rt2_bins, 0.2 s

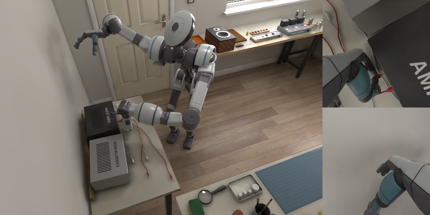R 494 -536 553, 75 -12 -65, 0 -98 19, 119, tips 21 -14 152, 30 130 154, 6 130 155. L 606 -246 34, -50 -50 -71, -45 -55 70, 0, tips 24 -46 132, 28 -69 135, 9 -56 78. Base. Camera 1464 499 1277, -64 -32 -70, -42 91 -4

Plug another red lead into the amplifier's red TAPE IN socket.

0 128 128 128 128 128 128 0 128 128 128 128 128 128 128 128 128 133 122 128 128 128 128 255 128 128 128 128 128 128 128 128 128 128 128 128
